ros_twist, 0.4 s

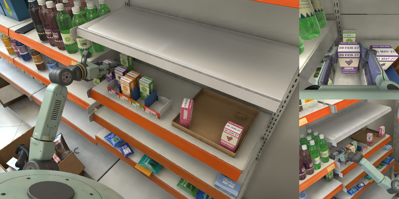R 870 227 866, 87 -40 -30, -42 -91 0, 51. Base. Camera 70 -172 1417, 72 19 -67, 22 -97 -4

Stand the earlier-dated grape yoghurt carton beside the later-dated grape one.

twist: {linear: {x: -0.023, y: 0.007, z: 0.030}, angular: {x: -0.02, y: 0.00, z: 0.02}}
gripper: {position: 0.049}
cmd_vel: {linear: {x: 0.000, y: 0.000}, angular: {z: 0.000}}
